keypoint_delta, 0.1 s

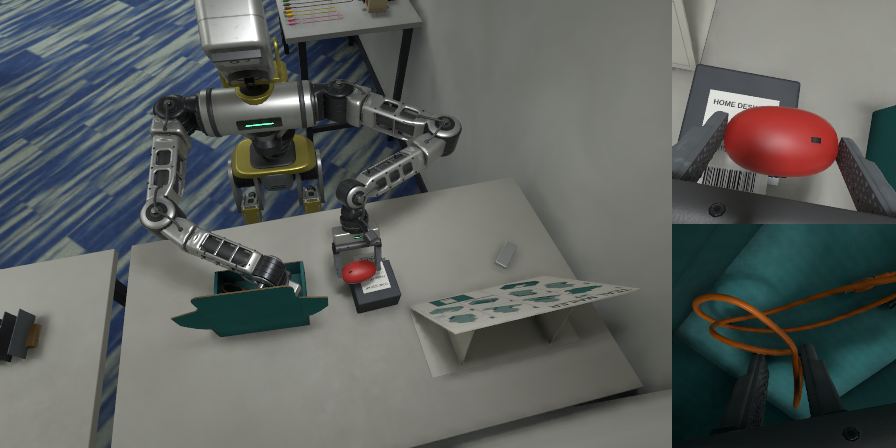R -148 952 359, 3 100 8, -91 0 41, 28. L 56 843 396, 10 85 -52, -98 0 -19, 91. Base. Camera 979, 0 84 53, 100 0 0

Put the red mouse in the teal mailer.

R499495501 L500500500505500501495500499 B500500500
